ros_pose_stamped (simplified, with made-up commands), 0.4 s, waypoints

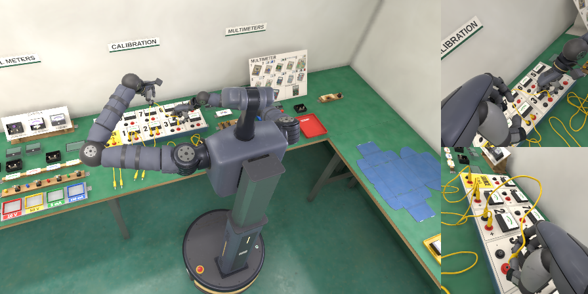R 546 116 100, -18 27 -94, 73 68 6, 1, tips 16 35 107, 19 56 110, 6 45 63, -10 43 56, -22 42 51. L 470 248 371, -7 -19 -98, -93 37 0, 14, tips 17 -26 106, 17 -67 108, 6 -43 74, -10 -40 66, -21 -39 59. Base. Camera -568 426 1343, 55 -30 -78, -38 -92 8
right_pose: {position: {x: 0.5455, y: 0.1158, z: 0.0995}, orientation: {x: -0.389, y: -0.906, z: -0.090, w: 0.139}}
right_gripper: {position: 0.0005}
right_thumb: {thumb_x: 0.0161, thumb_y: 0.0348, thumb_z: 0.1069}
right_index: {index_x: 0.0188, index_y: 0.0559, index_z: 0.1102}
right_middle: {middle_x: 0.0064, middle_y: 0.0446, middle_z: 0.0631}
right_ring: {ring_x: -0.0100, ring_y: 0.0432, ring_z: 0.0557}
right_little: {little_x: -0.0218, little_y: 0.0418, little_z: 0.0512}
left_pose: {position: {x: 0.4702, y: 0.2478, z: 0.3713}, orientation: {x: 0.557, y: -0.824, z: 0.060, w: 0.084}}
left_gripper: {position: 0.0138}
left_thumb: {thumb_x: 0.0172, thumb_y: -0.0265, thumb_z: 0.1062}
left_index: {index_x: 0.0173, index_y: -0.0670, index_z: 0.1080}
left_middle: {middle_x: 0.0065, middle_y: -0.0434, middle_z: 0.0740}
left_ring: {ring_x: -0.0098, ring_y: -0.0403, ring_z: 0.0659}
left_little: {little_x: -0.0213, little_y: -0.0391, little_z: 0.0594}
base: {forward: 0.0000, left: 0.0000, turn_left: 0.000}

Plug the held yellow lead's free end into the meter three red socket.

right_pose: {position: {x: 0.5463, y: 0.1158, z: 0.0877}, orientation: {x: -0.389, y: -0.906, z: -0.091, w: 0.139}}
right_gripper: {position: 0.0000}
right_thumb: {thumb_x: 0.0204, thumb_y: 0.0585, thumb_z: 0.0910}
right_index: {index_x: 0.0235, index_y: 0.0322, index_z: 0.0913}
right_middle: {middle_x: 0.0064, middle_y: 0.0447, middle_z: 0.0630}
right_ring: {ring_x: -0.0101, ring_y: 0.0435, ring_z: 0.0555}
right_little: {little_x: -0.0211, little_y: 0.0410, little_z: 0.0520}
left_thumb: {thumb_x: 0.0172, thumb_y: -0.0262, thumb_z: 0.1066}
left_middle: {middle_x: 0.0065, middle_y: -0.0437, middle_z: 0.0736}
left_ring: {ring_x: -0.0099, ring_y: -0.0398, ring_z: 0.0663}
left_little: {little_x: -0.0207, little_y: -0.0391, little_z: 0.0588}
